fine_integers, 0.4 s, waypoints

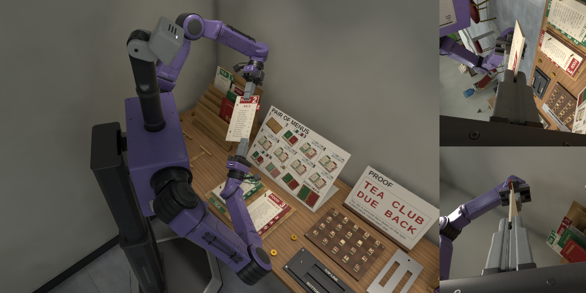R 378 73 302, 44 73 53, 64 16 -75, 2. L 438 240 387, -44 -73 -52, 64 16 -75, 2. Base. Camera 67 -757 1177, 17 68 -72, 97 -24 0
37798,7300,30220,-10592,361,-9357,230,43784,24003,38714,-13340,-23656,15178,192,0,0,0

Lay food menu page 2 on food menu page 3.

37676,7299,30187,-10601,371,-9347,0,43810,24122,38722,-13438,-23722,15014,1291,9,-7,-1
